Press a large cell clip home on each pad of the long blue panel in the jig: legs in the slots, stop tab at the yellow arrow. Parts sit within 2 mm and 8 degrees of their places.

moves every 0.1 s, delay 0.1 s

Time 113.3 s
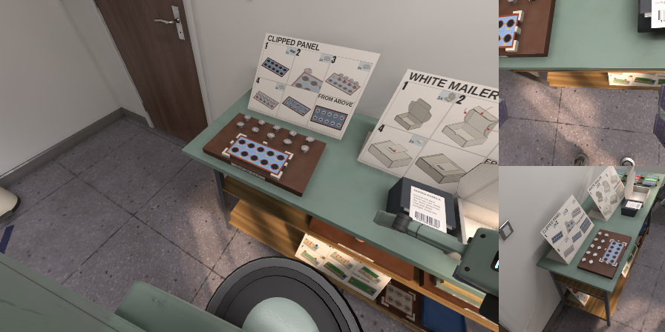C550 R560571274500581559587529460120e570594185

hold
B505500500
B516500500
B526500500
B527500500
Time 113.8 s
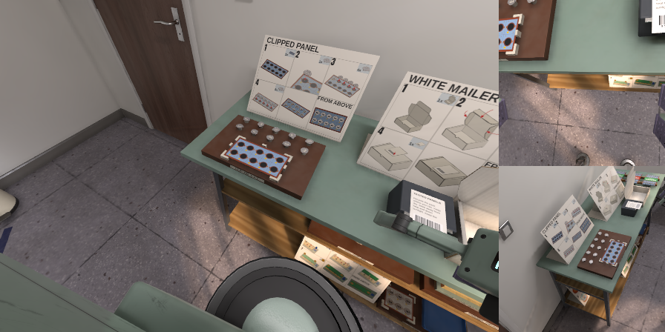C550 R560571274500581559587529460120e570594185

B516500500
hold
hold
hold
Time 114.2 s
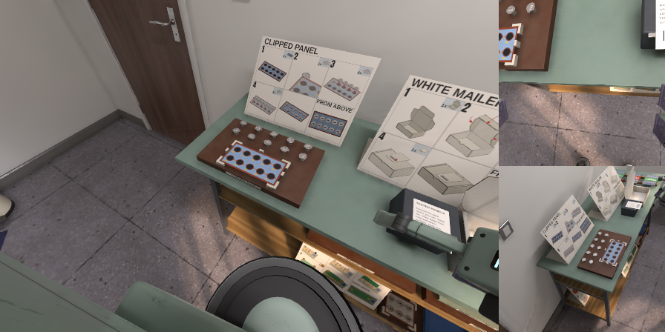C550 R560571274500581559587529460120e570594186

hold
hold
hold
R497500507e498491496
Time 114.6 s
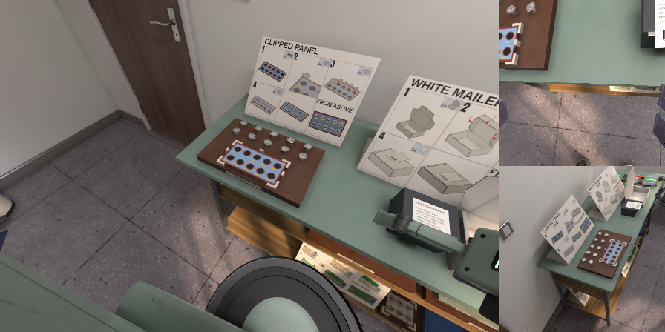C550 R560571274500581559587529460120e570594185

R494500516499500499500e498478493
R489500526498500498500e506468501
R486500534498499498500e516467513
R483501542498499497500
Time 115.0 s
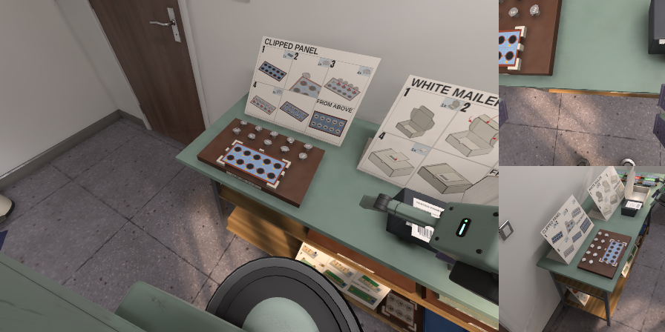C550 R556571284502582557588526460120e572583186

R481501547497499497500
R480501548497499497500
R481500548498499497500
R480501549498499497500
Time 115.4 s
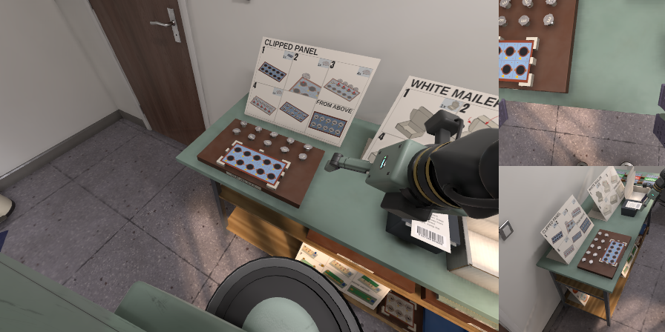C550 R547572305505585552589520460120e582561202

R480501548498499497500e514459554
R480502549498500497500e511462557
R480503550498499497500e505463559
R481503549498499497500e503472563
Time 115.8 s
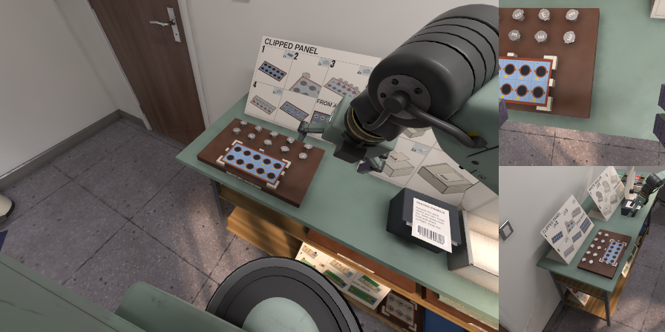C550 R539572325508587548591514460120e586543226

R481503549498499497500e506491575
R481504548498499497500e505504579
R480505550498499497500e499508579
R480506548498500497500e491505570
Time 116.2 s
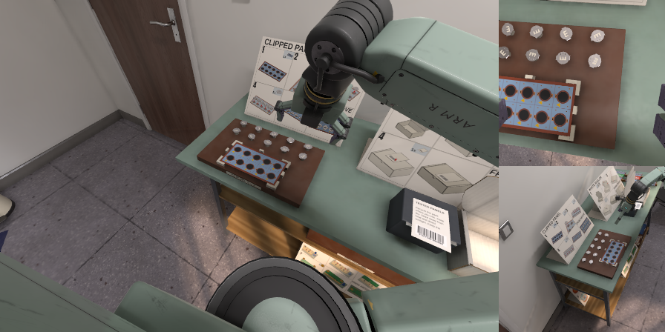C550 R530574346511589544592508461120e587541259

R480506547497500497500e485499560
R481506545498499497500e483505557
R484506540498499497500e484508549
R489505530
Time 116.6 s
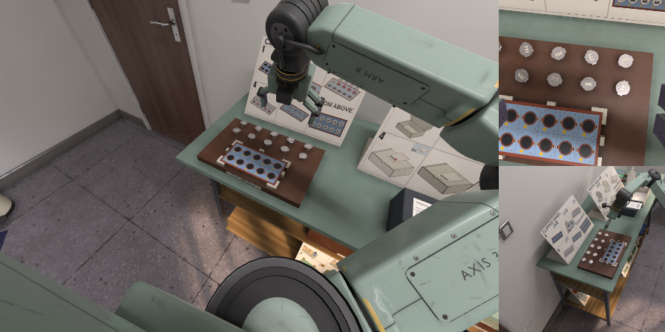C550 R522577365514590540592503461120e580543283

R492503521499500499500
R496502510
hold
R500500500
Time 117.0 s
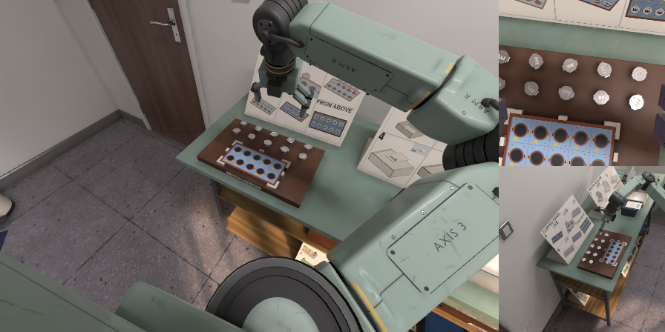C550 R520578370515591539592501461120e577543289

hold
hold
R493506505497490497460
R486514510492480494460
R478523516488469491460
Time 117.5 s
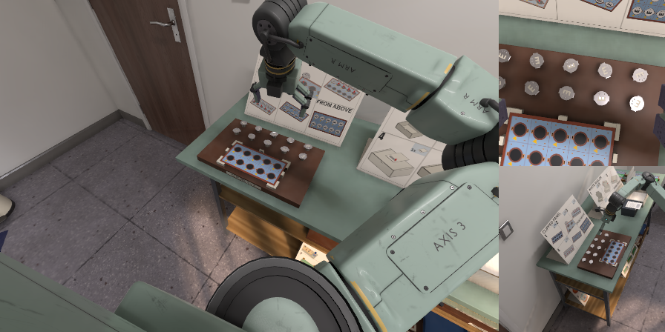C550 R518580372514592538596497471119e575544293

R472528519485460490460
R469530521485455491460
R468530522485454492460
R468531522486453494460e472524537
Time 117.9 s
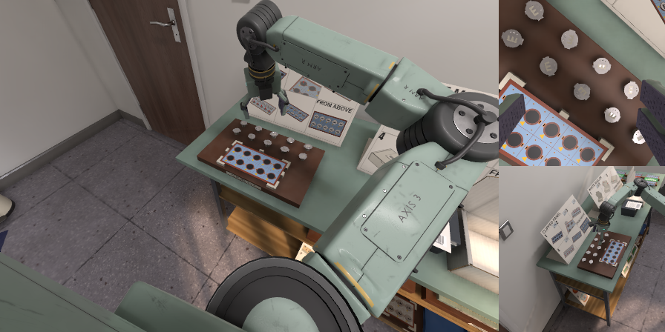C550 R506592380509597524594484531088e565550308

R467531522487452496460
R468531522488452498460
R470529520489454500500
R475524517491462501500
